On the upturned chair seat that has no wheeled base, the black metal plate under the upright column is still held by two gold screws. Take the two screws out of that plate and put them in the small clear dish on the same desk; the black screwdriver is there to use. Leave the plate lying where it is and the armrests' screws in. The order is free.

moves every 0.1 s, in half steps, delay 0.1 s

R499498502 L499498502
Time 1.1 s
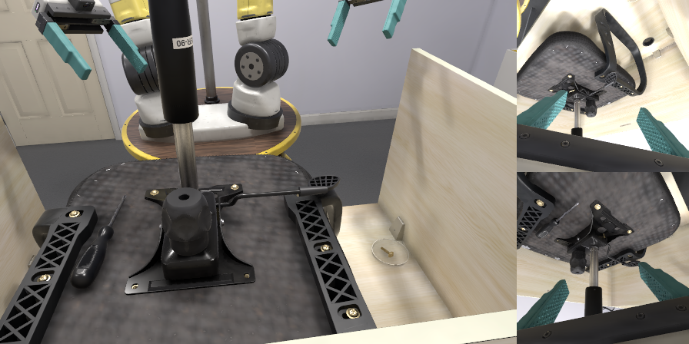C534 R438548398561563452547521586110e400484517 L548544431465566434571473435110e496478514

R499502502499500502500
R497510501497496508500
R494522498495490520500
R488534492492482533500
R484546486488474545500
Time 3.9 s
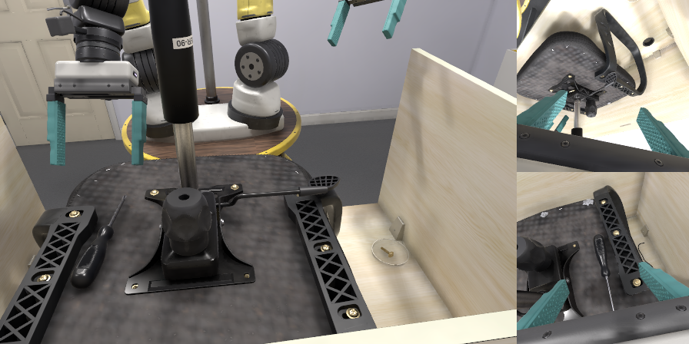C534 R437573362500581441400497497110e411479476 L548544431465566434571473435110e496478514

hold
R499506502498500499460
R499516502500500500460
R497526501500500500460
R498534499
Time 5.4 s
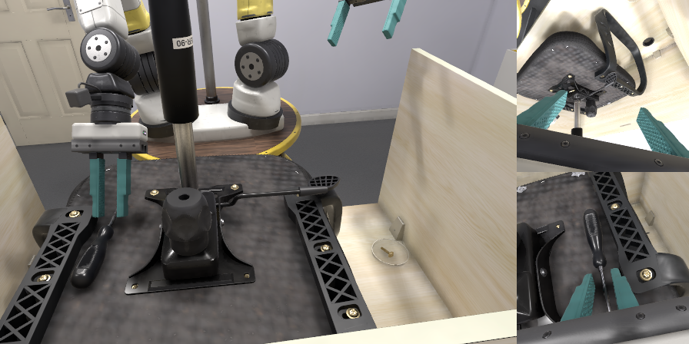C534 R436598360500581441400497497028e414482460 L548544431465566434571473435110e496478514

R498512499
R498510499
hold
hold
hold
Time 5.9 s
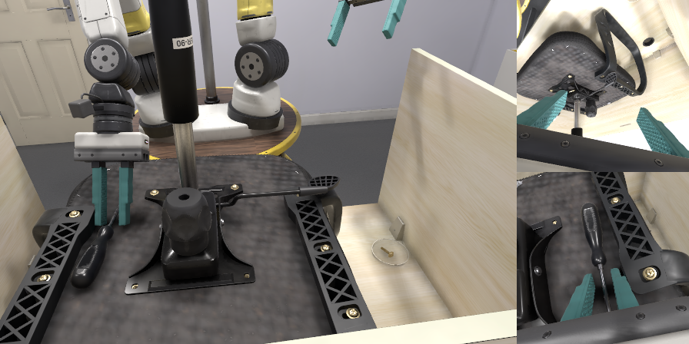C534 R437601360500581441400497497028e416483457 L548544431465566434571473435110e496478514

R499498504500500500472
hold
R497500501
hold
hold
hold
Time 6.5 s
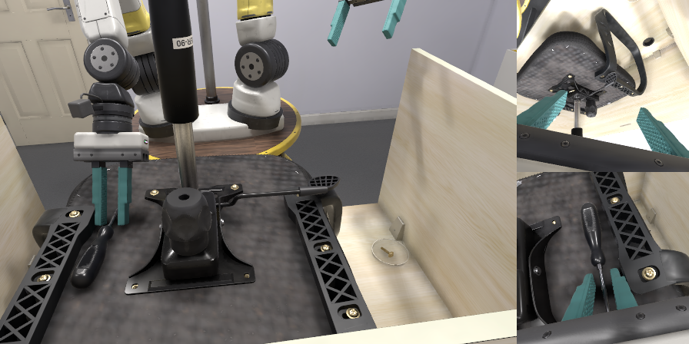C534 R436602360500581441400497497016e416483457 L548544431465566434571473435110e496478514

hold
hold
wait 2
R501486504
R501474504
R500458506
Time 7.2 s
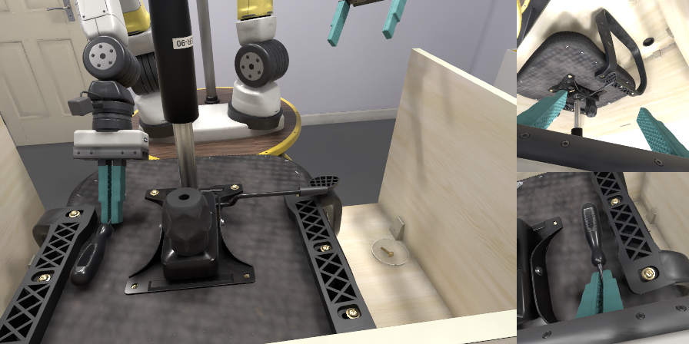C534 R437600360500581441400497497005e415482458 L548545431465566434571473435110e496478514

R499446510498498499500
R500432519497492497500
R496428528497486497500
R496450530498484495500
R497476527498482493500
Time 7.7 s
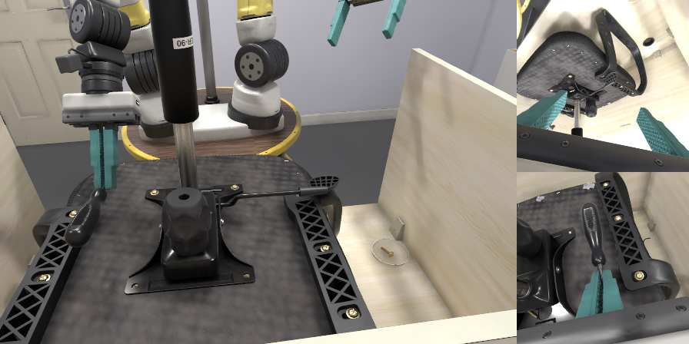C534 R436584365505580440401499490005e411479472 L548544431465566434571473435110e496478514

R496490522496482492500
R494492523496484494500
R494490523496482494500
R494490523496482494500
R496490524496482494500
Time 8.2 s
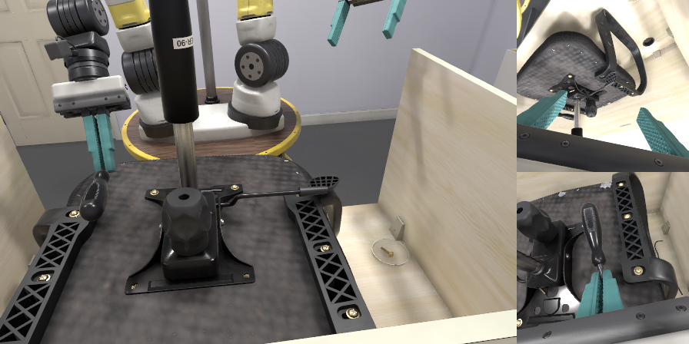C534 R435582370520578440404505474005e408479482 L548544431465566434571473435110e496478514

R495490526496482494500
R492488535497476490500
R491482543496468488500
R492480546492464487500
R494482547491464488500
